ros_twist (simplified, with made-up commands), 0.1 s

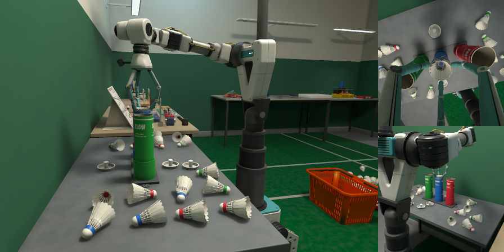R 608 129 254, 0 0 -100, -76 -65 0, 62, tips 0 -38 199, 32 18 199, -32 18 199. Base. Camera 719 1105 374, -30 -93 -20, -95 30 2

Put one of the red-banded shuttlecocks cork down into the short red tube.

twist: {linear: {x: -0.007, y: -0.007, z: 0.054}, angular: {x: 0.00, y: 0.01, z: -0.04}}
gripper: {position: 0.078}
thumb: {thumb_x: 0.000, thumb_y: 0.000, thumb_z: 0.000}
index: {index_x: 0.000, index_y: 0.000, index_z: 0.000}
middle: {middle_x: 0.000, middle_y: 0.000, middle_z: 0.000}
cmd_vel: {linear: {x: 0.000, y: 0.000}, angular: {z: 0.00}}
